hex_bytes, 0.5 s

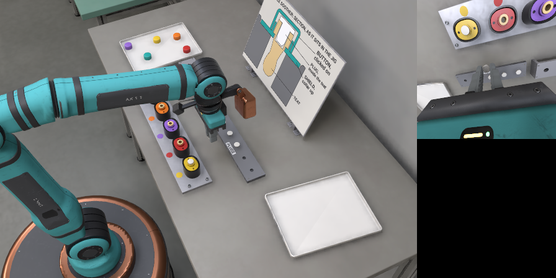R -32 1051 868, 1 100 0, -41 1 91, 16. Camera 2003, -3 78 63, 100 4 0

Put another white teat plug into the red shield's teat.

ADD9E88DB800800800FFF
